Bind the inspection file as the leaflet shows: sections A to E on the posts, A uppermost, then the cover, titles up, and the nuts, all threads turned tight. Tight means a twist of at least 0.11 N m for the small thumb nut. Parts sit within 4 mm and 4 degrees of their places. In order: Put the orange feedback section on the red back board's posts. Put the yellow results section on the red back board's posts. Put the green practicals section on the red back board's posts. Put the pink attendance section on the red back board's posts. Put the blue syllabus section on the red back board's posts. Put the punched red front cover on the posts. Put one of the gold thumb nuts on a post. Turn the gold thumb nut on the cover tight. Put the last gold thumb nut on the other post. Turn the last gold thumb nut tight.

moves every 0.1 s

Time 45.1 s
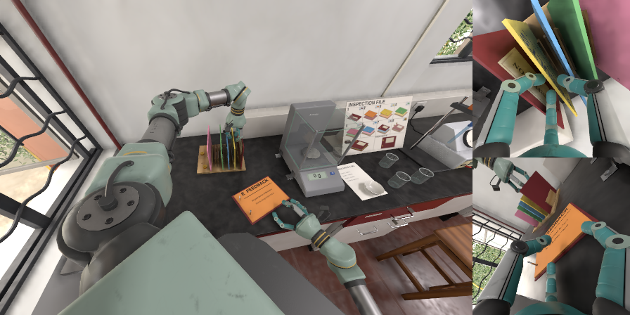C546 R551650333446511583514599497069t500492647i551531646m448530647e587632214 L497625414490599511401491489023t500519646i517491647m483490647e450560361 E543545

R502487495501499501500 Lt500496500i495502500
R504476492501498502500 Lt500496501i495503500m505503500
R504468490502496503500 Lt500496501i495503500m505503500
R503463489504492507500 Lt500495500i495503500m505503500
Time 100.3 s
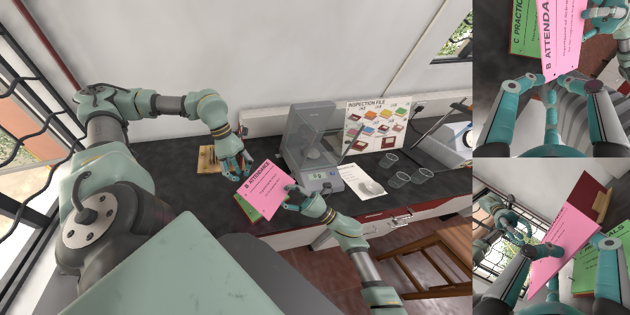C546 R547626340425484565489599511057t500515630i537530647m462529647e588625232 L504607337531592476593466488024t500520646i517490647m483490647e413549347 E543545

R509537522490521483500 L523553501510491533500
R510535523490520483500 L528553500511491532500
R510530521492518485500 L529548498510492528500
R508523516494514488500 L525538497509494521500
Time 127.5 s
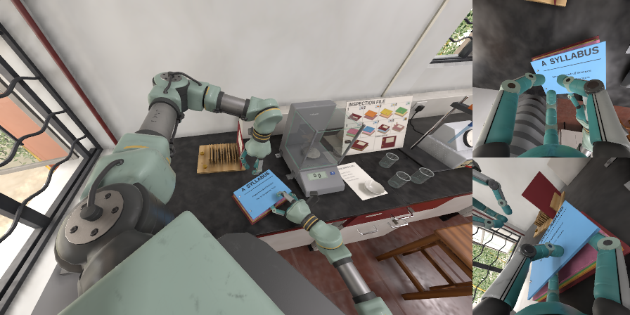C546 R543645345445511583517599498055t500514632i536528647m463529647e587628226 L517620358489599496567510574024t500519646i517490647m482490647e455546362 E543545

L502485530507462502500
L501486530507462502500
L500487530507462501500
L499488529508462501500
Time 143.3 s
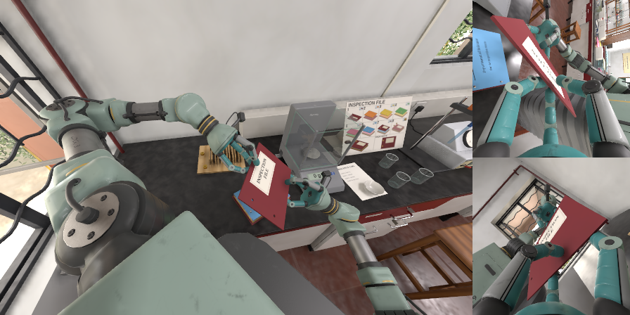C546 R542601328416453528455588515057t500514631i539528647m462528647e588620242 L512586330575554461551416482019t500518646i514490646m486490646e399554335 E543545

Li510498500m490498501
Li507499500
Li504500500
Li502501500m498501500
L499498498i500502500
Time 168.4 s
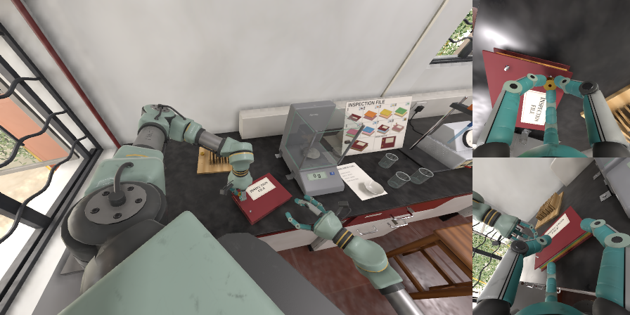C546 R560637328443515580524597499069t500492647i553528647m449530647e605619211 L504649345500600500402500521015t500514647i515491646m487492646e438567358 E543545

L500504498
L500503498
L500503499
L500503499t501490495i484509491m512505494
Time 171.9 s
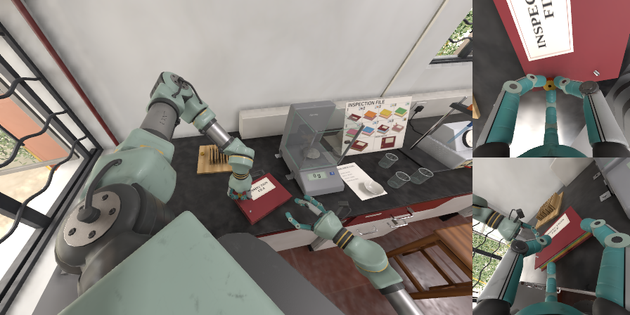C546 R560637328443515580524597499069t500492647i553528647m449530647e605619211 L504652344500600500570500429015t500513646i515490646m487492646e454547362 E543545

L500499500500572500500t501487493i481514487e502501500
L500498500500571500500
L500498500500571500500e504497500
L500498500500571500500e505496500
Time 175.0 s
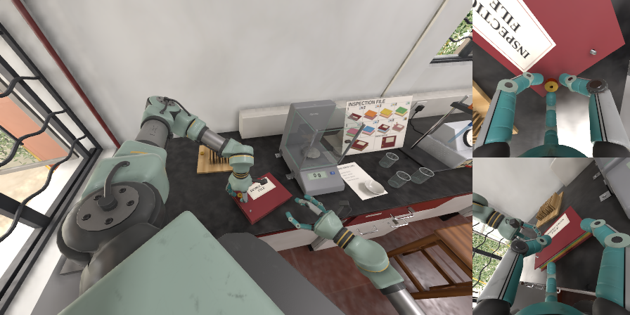C546 R560636328443515580524597499069t500492647i553528647m449530647e606619211 L504651344500600500547500412031t500523646i520488646m480488646e443562360 E543545

L500498498500423499500
L500499498500422500500
L500499499500422500500e496513497
L500499499500422500500
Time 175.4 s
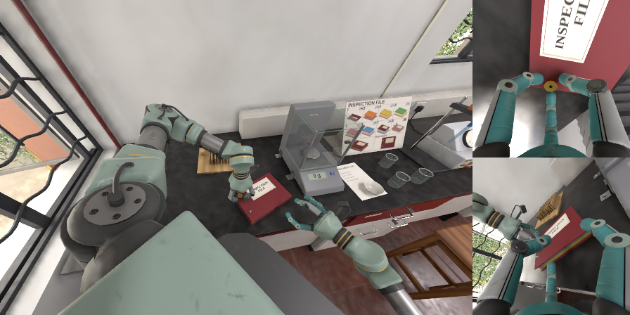C546 R560637328443515580524597499069t500492647i553528647m449530647e605619211 L504652344500600500598500480031t500523646i520488646m480488646e440567358 E543545

L500499499501422500500
L500499498501422500500
L500498498501422500500
L500498498500421500500
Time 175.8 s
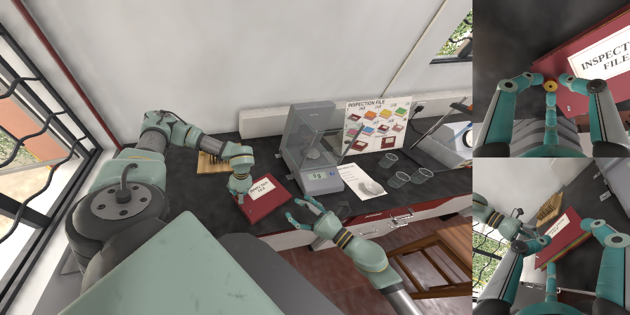C546 R560637328443515580524597499069t500492647i553528647m449530647e605619211 L504652344500600500577500564031t500523646i520488646m480488646e439572357 E543545

L500498498500421500500e497513496
L500499499500421500500
L500499499501422500500
L500499498501422500500
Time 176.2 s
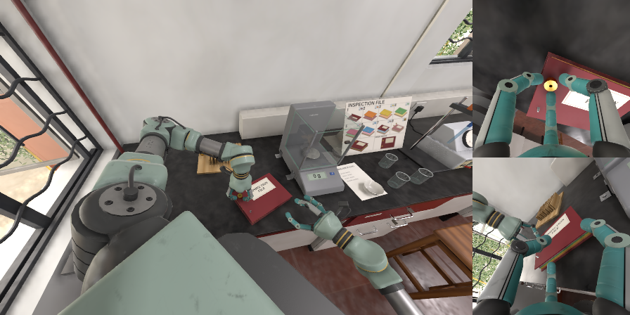C546 R560637328443515580525597499069t500492647i553528647m449530647e605619211 L504652344500600500499500600031t500523646i520488646m480488646e437576355 E543545

L500499498501422500500
L500499498500422499500
L500499499500422499500e498513495
L500499499500437500500
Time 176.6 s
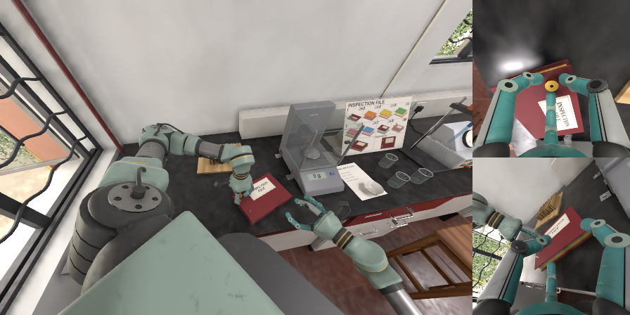C546 R560637328443515580524597499069t500492647i553528647m449530647e605619211 L504652344500600500422500563031t500523646i520488646m480488646e436582353 E543545

L500499499500461500500
hold
hold
L499498498
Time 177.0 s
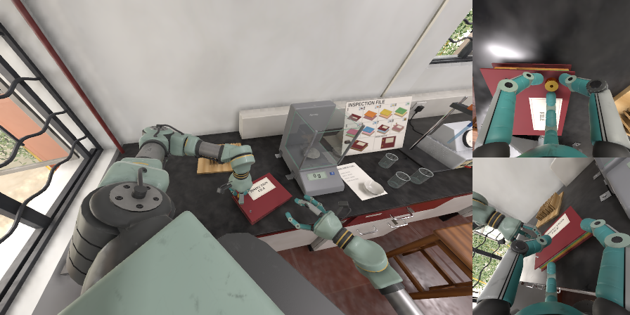C546 R560637328443515580524597499069t500492647i553528647m449530647e605619211 L504652344500600500410500543031t500523646i520488646m480488646e435583353 E543545

hold
Lt500496500i496502500m503502500
L500499498500502500500
L500499499500506500500t500496500i496502500
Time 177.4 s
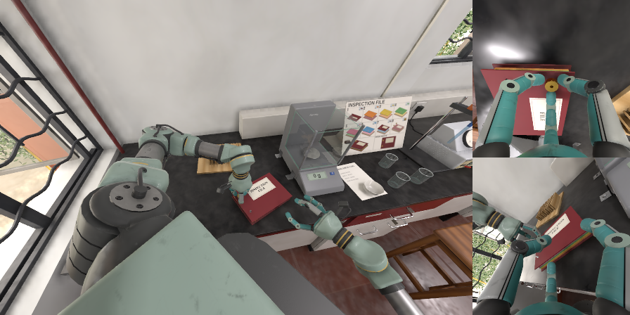C546 R560637328443515580524597499069t500492647i553528647m449530647e605619211 L504652344500600500410500544025t500520646i517490646m482489646e435583353 E543545

L500499499500514500500t500496500i496502500m503502500
L500498499501525500500t500496500i496502500m503502500
L500498499501544500500t500496500i496503500m503502500
L501498498500561500500t500501500i496503500m504502500
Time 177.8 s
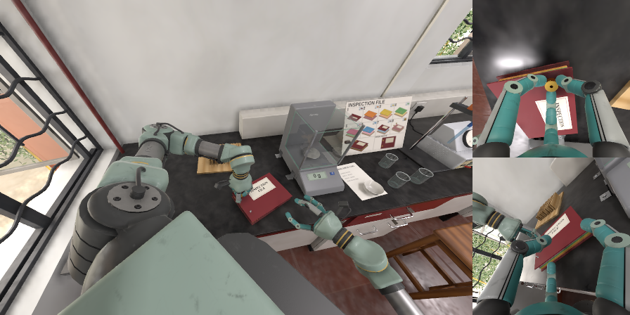C546 R560637328443515580524597499069t500492647i553528647m449530647e605619211 L504652344500600500429500570019t500517647i514491647m484491647e435581353 E543545

L501498498500572501500t500497499i496503498m503502499
L500499499500577500500t500491496i490507494m510506495
L500499499500578500500t500484492i484511489m515509490
L500498499500578500500t500484492i483512489m516509490
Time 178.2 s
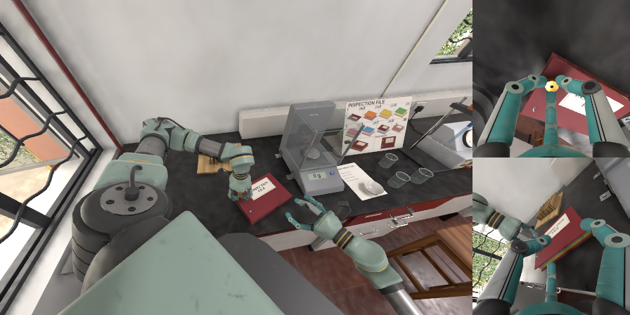C546 R560637328443515580524597499069t500492647i553528647m449530647e605619211 L504652344500600500507500600015t500516646i512491646m487492645e437577355 E543545

L501498499500578500500i484512489
L501497499500578500500e508485506
L501497499500579500500m514510491
L501497499500579500500
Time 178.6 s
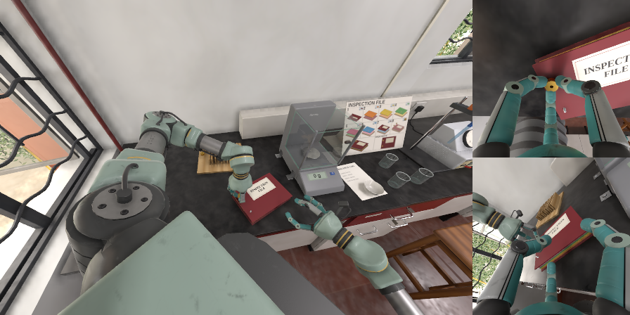C546 R560637328443515580524597499069t500492647i553528647m449530647e605619211 L504652344500600500582500558015t500516646i512491646m487492645e439572357 E543545

L501498499500579500500
L500498499500578500500e508484505
L500497498500578500500
L500497498500578500500i485513489
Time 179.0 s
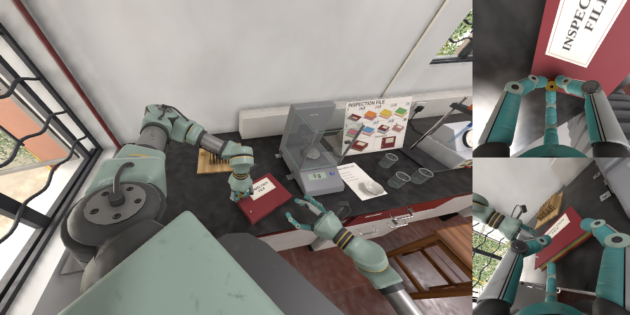C546 R560637328443515580525597499069t500492647i553528647m449530647e605619211 L504652344500600500596500473015t500516646i512491646m487492645e440568358 E543545

L500498498500579500500
L500498498500579500500
L500497498500579500500
L500497498500578501500e512482505
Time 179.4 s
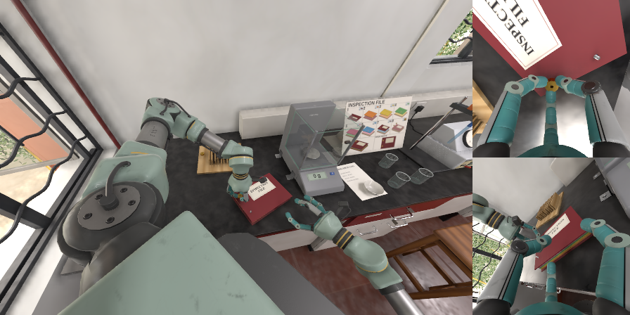C546 R560637327443515580524597499069t500492647i553528647m449530647e605619211 L504652344500600500539500408015t500516646i512492646m487492645e442563359 E543545

L500497498500578501500i485514489m513511491
L500497499500578501500
L500497499500578500500
L499497499500578500500
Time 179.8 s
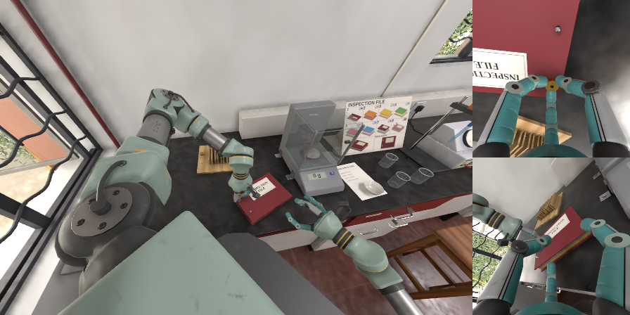C546 R560637328443515580524597499069t500492647i553528647m449530647e605619211 L504652344500600500454500411015t500516646i512492646m487492645e446557361 E543545

L499497499500578500500
L499497498500573501500e516479503
L500497499500552501500
Li486515489
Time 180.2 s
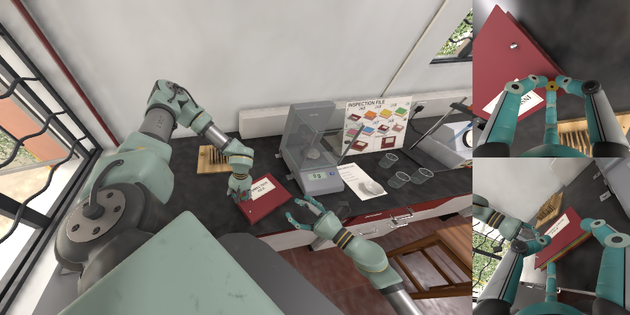C546 R560637327443515580524597499069t500492647i553528647m449530647e605619211 L504652344500600500406500466015t500516646i512492646m487492645e450552361 E543545

hold
hold
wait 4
L500496498
hold
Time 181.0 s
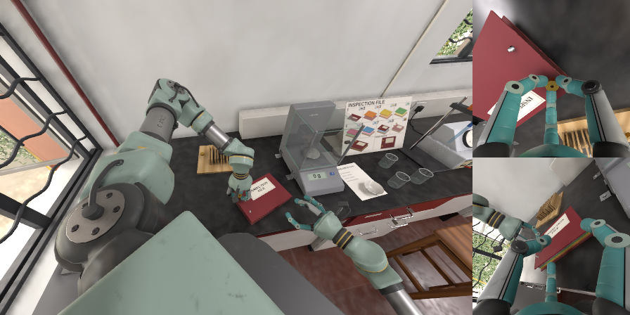C546 R560637327443515580524597499069t500492647i553528647m449530647e605619211 L504652344500600500405499470015t500517646i513493646m487493645e451551361 E543545

hold
Lm512510492
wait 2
L500497499501498500500t500489495i489510493m509507495
L500497499501494500500t500497499i497503499m503502499
L500497498500487499500t500501500i501500500m499500500
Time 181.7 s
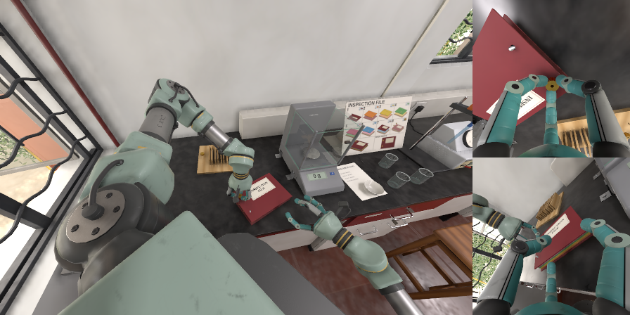C546 R560637327443515580524597499069t500492647i553528647m449530647e605619211 L504652344499600500406500467017t500518647i513492647m486492646e451551361 E543545

L500497498500477499500t500502500i502499500m498499500e490512498
L500497498500460499500t500503499i503498499m497499499
L499498498500444500500t500503499i505497499m496498499
L499498499500432500500t500504499i505497500m495497500
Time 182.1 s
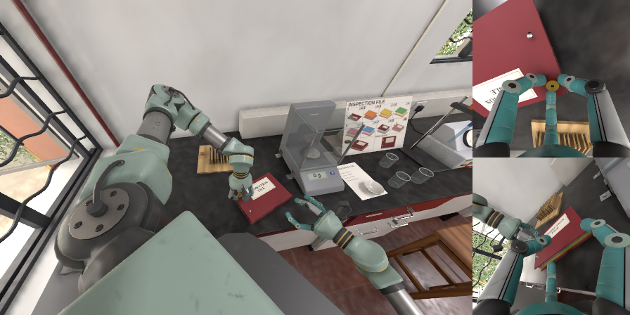C546 R560637328443515580525597499069t500492647i553528647m449530647e606619211 L504651344500600500430500428024t500522646i517491646m483490645e447555361 E543545

L499499499500428500500i504497501m495497501
L500499499500426500500t500501500m497499501
L499499498500426500500m499500501
L500499498501426500500
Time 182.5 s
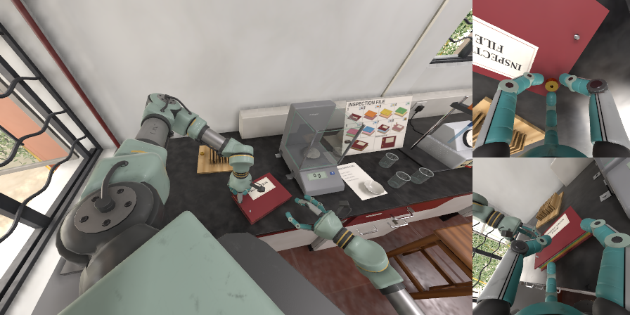C546 R560637328443515580524597499069t500492647i553528647m449530647e606619211 L504651344500600500507500400031t500523646i520488647m479488646e443560360 E543545

L500499498501426500500e495512498
L500499498501426500500
L500498499500426499500
L499499499500426499500
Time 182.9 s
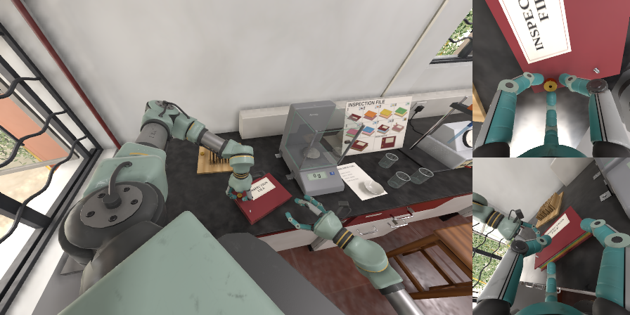C546 R560637328443515580524597499069t500492647i553528647m449530647e605619211 L504651344500600500579500438030t500523646i520488647m480488647e441565359 E543545

L499499499500426500500
L500499498500426500500e497513497
L500498498500426500500
L500498498501426500500
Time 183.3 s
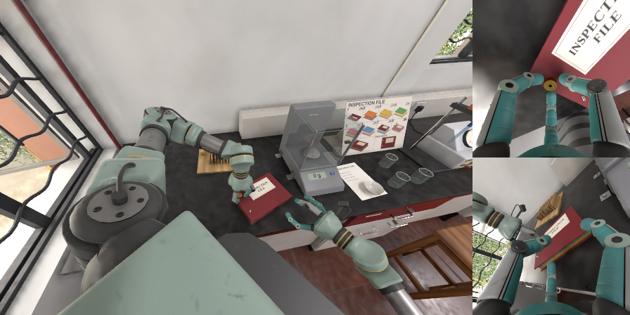C546 R560637328443515580524597499069t500492647i553528647m449530647e605619211 L504651344500600500599500517030t500523646i520488647m480488647e439569358 E543545

L500498498501426500500
L500499498501426500500
L500499499500426500500e498513496
L500499499500426500500
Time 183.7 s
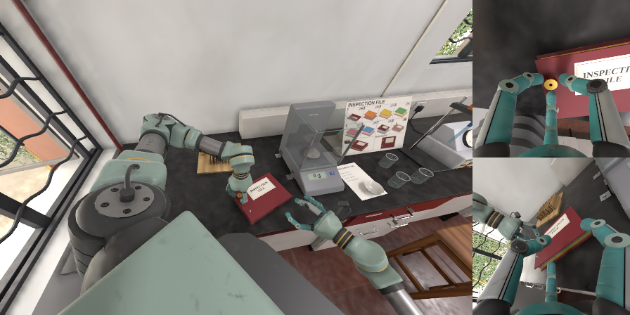C546 R560637328443515580525597499069t500492647i553528647m449530647e605619211 L504651344500600500553500585030t500523646i520488647m480488647e438574356 E543545

L500499499500426500500
L500499498501426500500
L500499498501427500500
L500498498501427500500
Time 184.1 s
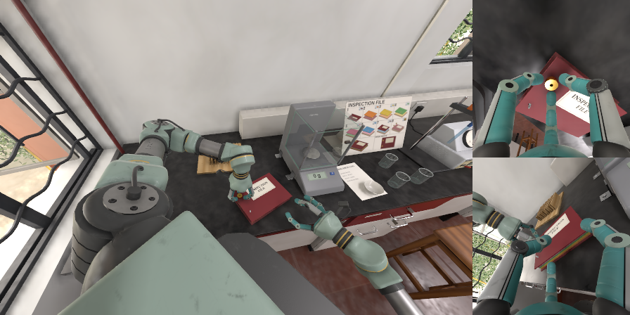C546 R560637328443515580524597499069t500492647i553528647m449530647e605619211 L504651344500600500473500596030t500523646i520488647m480488647e436579354 E543545

L500498498500426499500e498513495
L500498498500426499500
L500499499500430500500
L500499499500449500500
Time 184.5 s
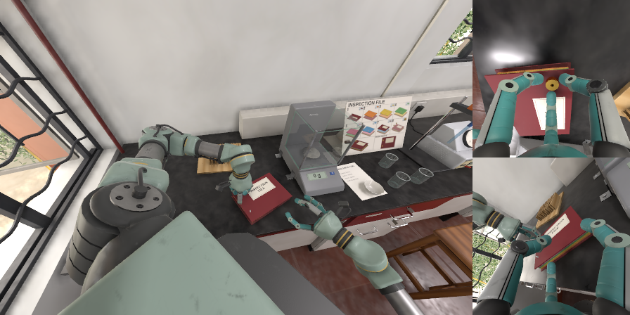C546 R560637328443515580524597499069t500492647i553528647m449530647e605619211 L504651344500600500411500546030t500523646i520488647m480488647e435583353 E543545

hold
hold
hold
hold
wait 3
